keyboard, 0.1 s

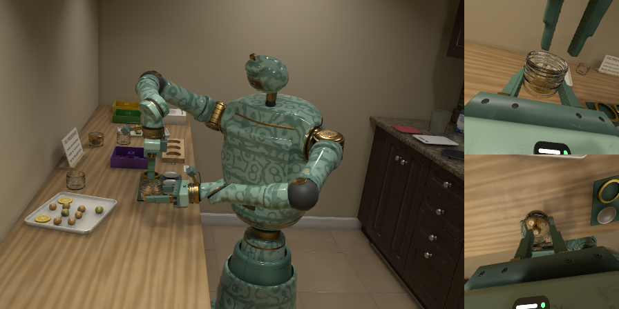R -205 534 1318, 0 100 0, -13 0 99, 33. L -200 602 1306, -99 12 -3, -3 -1 100, 63. Base. Camera 1596, 3 32 95, 100 -10 0

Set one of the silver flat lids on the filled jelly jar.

L> x10 B -16 -14 0.9
